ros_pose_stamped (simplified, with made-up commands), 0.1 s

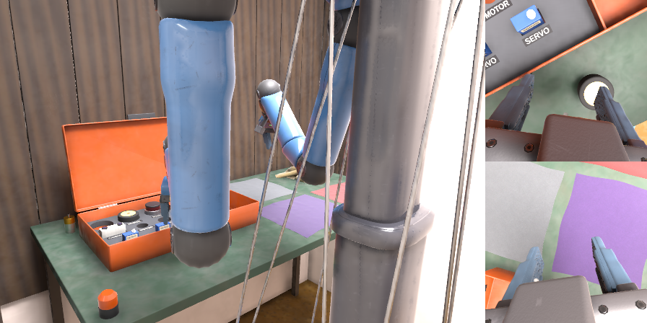R 462 -427 244, 16 -45 -88, -94 -34 0, 63. L 408 28 112, 24 -17 -95, -68 -73 -4, 78. Base. Camera -341 535 492, 69 -68 -24, -70 -72 1
right_pose: {position: {x: 0.4617, y: -0.4272, z: 0.2442}, orientation: {x: 0.794, y: -0.557, z: 0.201, w: 0.140}}
right_gripper: {position: 0.0626}
left_pose: {position: {x: 0.4082, y: 0.0278, z: 0.1124}, orientation: {x: 0.919, y: -0.363, z: 0.147, w: 0.036}}
left_gripper: {position: 0.0777}
base: {forward: 0.0000, left: 0.0000, turn_left: 0.000}

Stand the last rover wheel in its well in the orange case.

right_pose: {position: {x: 0.4617, y: -0.4272, z: 0.2442}, orientation: {x: 0.794, y: -0.557, z: 0.201, w: 0.139}}
left_pose: {position: {x: 0.3811, y: 0.0115, z: 0.1110}, orientation: {x: 0.938, y: -0.299, z: 0.168, w: 0.044}}
